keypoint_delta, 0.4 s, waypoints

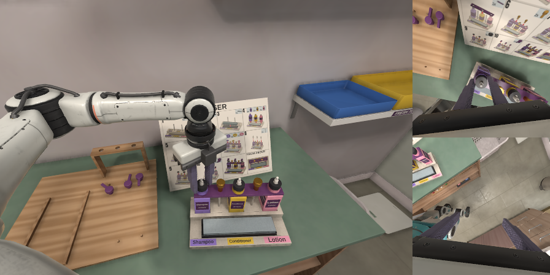R 470 198 -62, 0 100 0, 90 0 -44, 128. L -14 428 326, 0 100 1, 82 0 57, 40. Base. Head 26 38. Camera 585, 0 62 79, 100 0 0

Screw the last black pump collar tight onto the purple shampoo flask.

R500500500 L500499500481500519522501482 B500500500
